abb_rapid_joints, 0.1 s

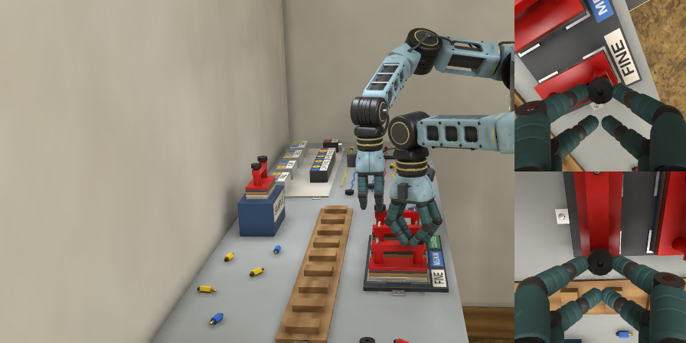R joints 106 -11 -120 69 -61 67 161, 453 99 102, 0 -1 -100, 3 100 -1, 20, tips 18 -18 130, 19 18 131, -19 8 127, -19 -5 126. L joints 47 86 -55 126 -97 85 -168, 364 337 102, -1 0 -100, -89 46 0, 20, tips 19 18 131, 19 -18 131, -19 -9 128, -19 9 128. Torso joints 740. Base. Camera 393 1740 596, 19 -95 -24, -98 -18 -6
T_ROB_R: MoveAbsJ [106.3,-11.1,-120.0,68.7,-60.9,67.3,161.0], vmax, fine, tool0;
T_ROB_R: g_MoveTo 20.0;
T_ROB_R: Set_thumb [18.4,-18.1,130.4];
T_ROB_R: Set_index [18.6,18.2,130.9];
T_ROB_R: Set_middle [-18.6,7.8,126.7];
T_ROB_R: Set_ring [-18.6,-5.3,126.2];
T_ROB_L: MoveAbsJ [47.3,86.1,-55.2,126.5,-96.5,85.4,-167.9], vmax, fine, tool0;
T_ROB_L: g_MoveTo 20.3;
T_ROB_L: Set_thumb [18.6,18.2,130.9];
T_ROB_L: Set_index [18.6,-18.2,130.9];
T_ROB_L: Set_middle [-18.6,-9.5,128.3];
T_ROB_L: Set_ring [-18.6,9.3,128.1];
Set_torso [740.5];
Set_base [0.0,0.0,0.0];

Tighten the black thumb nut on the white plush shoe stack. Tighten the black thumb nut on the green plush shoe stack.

T_ROB_R: MoveAbsJ [106.2,-11.1,-119.9,68.5,-60.8,67.5,160.8], vmax, fine, tool0;
T_ROB_R: g_MoveTo 7.0;
T_ROB_R: Set_thumb [18.4,-18.7,130.4];
T_ROB_R: Set_index [18.6,18.7,130.9];
T_ROB_R: Set_middle [-18.6,9.3,126.7];
T_ROB_R: Set_ring [-18.6,-5.9,126.2];
T_ROB_L: MoveAbsJ [47.3,86.0,-55.2,126.5,-96.6,85.4,-167.9], vmax, fine, tool0;
T_ROB_L: g_MoveTo 21.2;
T_ROB_L: Set_thumb [18.6,19.9,130.9];
T_ROB_L: Set_index [18.6,-19.7,130.9];
T_ROB_L: Set_middle [-18.6,-10.7,128.8];
T_ROB_L: Set_ring [-18.6,10.5,128.6];
Set_base [0.0,-0.2,0.0];
